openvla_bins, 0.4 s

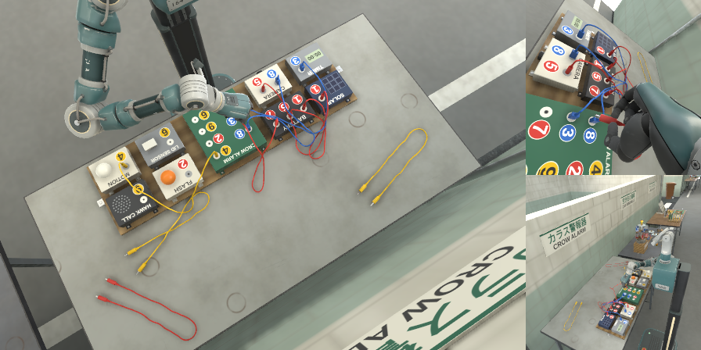R -76 -186 1115, 0 30 95, 98 -20 6, 0, tips 17 35 106, 19 55 109, 7 45 63, -10 43 56, -22 42 51. Base. Camera 1187, 0 -24 -97

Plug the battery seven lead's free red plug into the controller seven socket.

127 127 128 128 128 128 0 128 128 128 128 128 128 128 128 128 128 128 128 128 128 128 75 128 128
